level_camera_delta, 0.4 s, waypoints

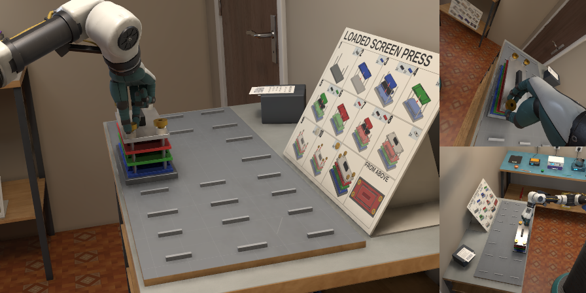R -197 334 1169, 0 100 -1, 4 1 100, 20, tips 15 30 124, 24 65 125, 6 66 125, -10 40 59, -21 39 54. Base. Camera 1327, -2 32 95, 100 7 0

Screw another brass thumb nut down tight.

R499500500500581499485t501511497i499494498m500494498r500501498l500501498 B500500500
